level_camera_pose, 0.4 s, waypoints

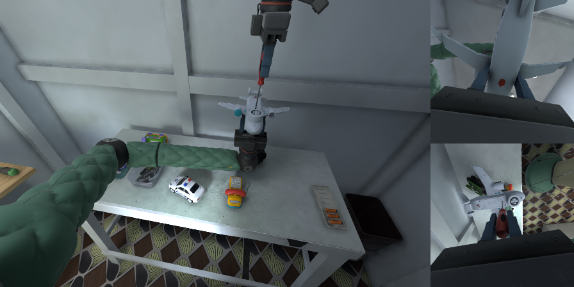R 124 139 463, 0 100 2, -10 2 -99, 22. L 123 287 488, 0 -100 0, -99 0 16, 51. Base. Head 9 39. Camera 684, 0 64 77, 100 0 0
R531535366500600502490502401022 L531572372500400500401500516051 B500500500 E500500

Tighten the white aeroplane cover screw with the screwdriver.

R531535366500600502570501428000 L531572372500400500401500516041
